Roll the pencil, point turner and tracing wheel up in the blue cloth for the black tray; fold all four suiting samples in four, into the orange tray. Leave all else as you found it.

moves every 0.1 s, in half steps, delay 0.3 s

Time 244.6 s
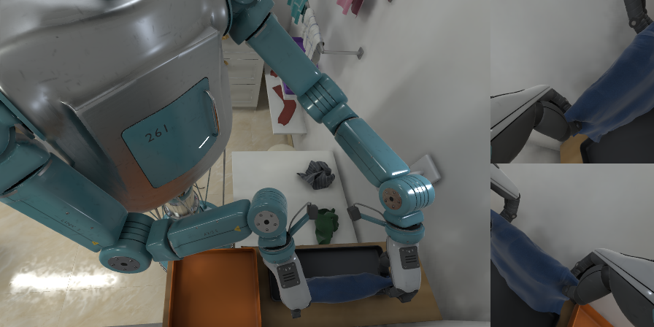C560 R540650254521597490518486403000t516539623i522554625m504553624e457632275 L591650259513598488490513599001t517459623i520443624m504443624e555608354

R500530496503500501500e494496476 L500532496502500499500
R500528496e494494476 L501530497
R498520496e495496485 L501518497502500499500
Re498500495
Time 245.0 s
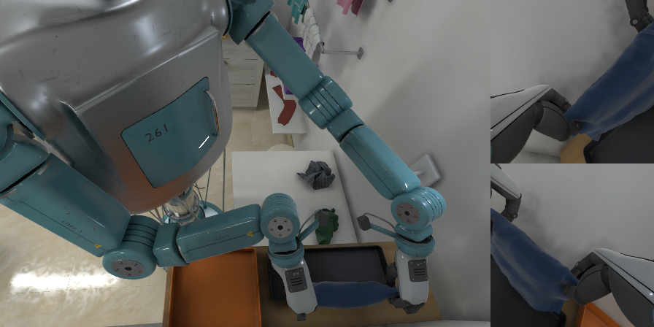C560 R542654253521598492515489402000t516539623i522554625m504553624e458630271 L593654256513599489493511599001t517459623i520443624m504443624e553605347

hold
hold
hold
hold
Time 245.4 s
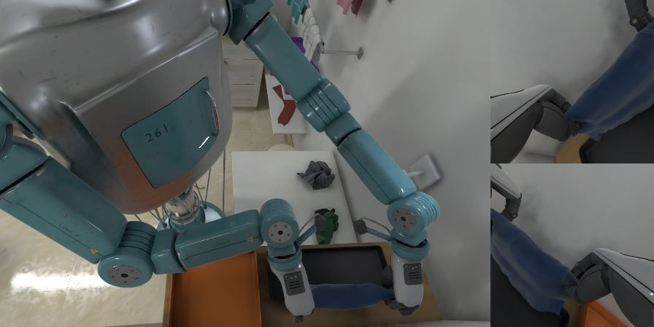C560 R542657252520598492515489402000t516539623i522554625m504553624e457629269 L593657256513599490493511599001t517459623i520443624m504443624e552605346

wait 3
R500508500503500501500 L499506503503500501500
R500518500504500500500 L499512503
R500524500504500500500 L499514503504500500500
R500524500504500500500 L499514503504500500500
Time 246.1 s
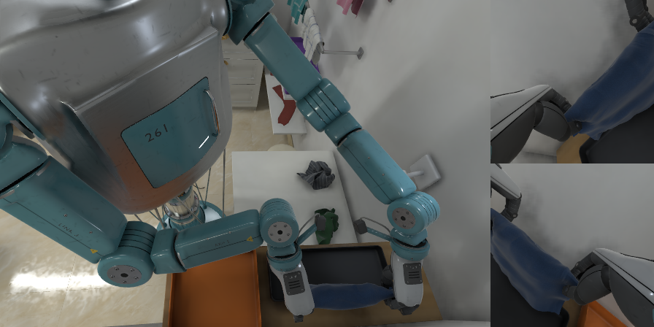C560 R542657252520598493515490402000t516539623i522554625m504553624e457629269 L593657256513599491493510599001t517459623i520443624m504443624e552605346

R500524500504500500500 L502514504504500500500
R501522502504500500500 L502514504504500500500
R501518506504500500500 L499512507504500500500
R500512511504500500500t501513495 L498510510504500500500
